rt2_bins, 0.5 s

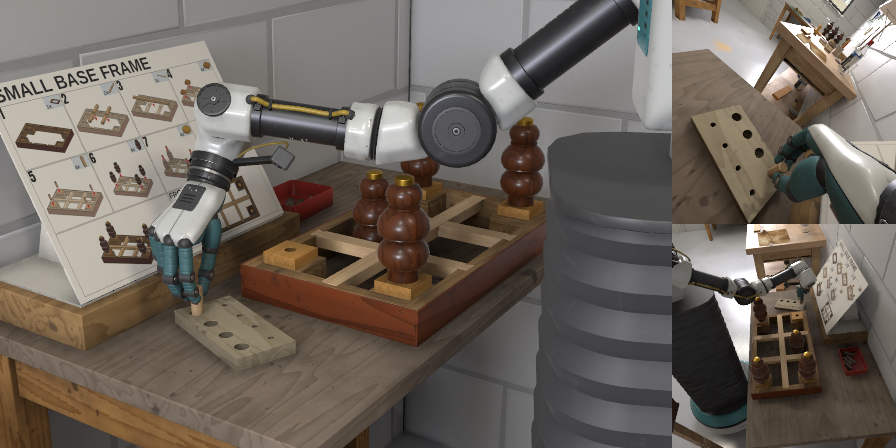R 593 -119 51, 0 0 -100, 35 94 0, 8, tips 16 35 124, 24 59 125, 6 57 125, -10 40 65, -21 40 58. Base. Camera 198 1011 566, 17 -93 -34, -98 -18 -1

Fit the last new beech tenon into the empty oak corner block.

0 128 128 139 128 128 128 255 128 127 129 128 126 128 128 129 128 128 128 125 128 128 126 128 128 128
